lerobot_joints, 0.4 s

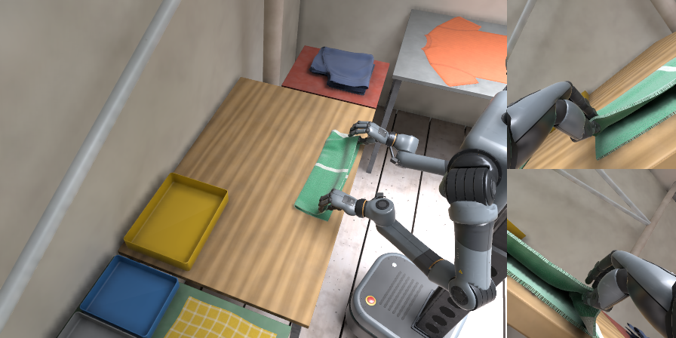R joints -19 0 -8 90 -38 28 30, 532 -167 53, 81 23 -54, 49 22 84, 16, tips 17 31 124, 25 63 125, 6 63 125, -14 63 121. L joints -33 23 -28 114 -74 -36 90, 429 214 55, 55 13 -83, -80 -19 -56, 1, tips 17 -32 124, 24 -49 124, 6 -50 126, -13 -48 121. Torso joints 711. Base. Camera 77 1040 1234, 42 -51 -75, -77 -64 0
{"right_j1.pos": -19.2, "right_j2.pos": -0.2, "right_j3.pos": -7.9, "right_j4.pos": 90.0, "right_j5.pos": -38.1, "right_j6.pos": 27.7, "right_j7.pos": 30.0, "right_grip.pos": 16, "right_thumb_x.pos": 17.0, "right_thumb_y.pos": 30.7, "right_thumb_z.pos": 123.8, "right_index_x.pos": 25.0, "right_index_y.pos": 63.1, "right_index_z.pos": 125.0, "right_middle_x.pos": 5.6, "right_middle_y.pos": 62.7, "right_middle_z.pos": 124.6, "right_ring_x.pos": -14.0, "right_ring_y.pos": 63.1, "right_ring_z.pos": 121.0, "left_j1.pos": -33.2, "left_j2.pos": 23.1, "left_j3.pos": -27.6, "left_j4.pos": 114.5, "left_j5.pos": -73.6, "left_j6.pos": -36.3, "left_j7.pos": 90.5, "left_grip.pos": 1, "left_thumb_x.pos": 16.7, "left_thumb_y.pos": -32.2, "left_thumb_z.pos": 123.8, "left_index_x.pos": 23.6, "left_index_y.pos": -48.5, "left_index_z.pos": 124.3, "left_middle_x.pos": 5.6, "left_middle_y.pos": -50.2, "left_middle_z.pos": 125.8, "left_ring_x.pos": -12.6, "left_ring_y.pos": -47.7, "left_ring_z.pos": 121.0, "t1.pos": 710.9, "forward.pos": 0.0, "left.pos": 0.0, "turn_left.pos": 0.0}

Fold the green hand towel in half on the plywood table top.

{"right_j1.pos": -18.1, "right_j2.pos": 1.4, "right_j3.pos": -7.1, "right_j4.pos": 89.3, "right_j5.pos": -37.3, "right_j6.pos": 27.8, "right_j7.pos": 31.2, "right_grip.pos": 16, "right_thumb_x.pos": 17.0, "right_thumb_y.pos": 30.5, "right_thumb_z.pos": 123.7, "right_index_x.pos": 25.1, "right_index_y.pos": 63.8, "right_index_z.pos": 124.4, "right_middle_x.pos": 5.6, "right_middle_y.pos": 62.7, "right_middle_z.pos": 124.6, "right_ring_x.pos": -14.4, "right_ring_y.pos": 62.7, "right_ring_z.pos": 121.0, "left_j1.pos": -33.2, "left_j2.pos": 23.1, "left_j3.pos": -27.6, "left_j4.pos": 114.5, "left_j5.pos": -73.6, "left_j6.pos": -36.3, "left_j7.pos": 90.5, "left_grip.pos": 0, "left_thumb_x.pos": 19.6, "left_thumb_y.pos": -61.3, "left_thumb_z.pos": 112.1, "left_index_x.pos": 22.5, "left_index_y.pos": -32.7, "left_index_z.pos": 117.0, "left_middle_x.pos": 5.6, "left_middle_y.pos": -40.1, "left_middle_z.pos": 120.4, "left_ring_x.pos": -13.2, "left_ring_y.pos": -48.1, "left_ring_z.pos": 121.1, "t1.pos": 710.9, "forward.pos": 0.0, "left.pos": 0.0, "turn_left.pos": 0.0}
